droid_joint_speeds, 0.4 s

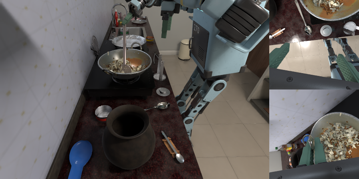R joints 107 18 -82 94 -117 61 -78, 559 61 1228, 62 48 -62, -7 -75 -65, 5. L joints 123 54 -82 113 -66 109 -136, 361 257 1241, 0 1 -100, -35 -93 -1, 108. Torso joints 510. Base. Camera 520 945 1453, -1 -78 -62, -100 2 -1

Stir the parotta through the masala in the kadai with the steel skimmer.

[-0.05, 0.51, 0.00, 0.38, 0.09, -0.08, -0.12, 1.00, -0.01, 0.00, -0.01, 0.00, -0.01, 0.00, -0.01, 0.02, 0.002, 0.000, 0.000, 0.000]
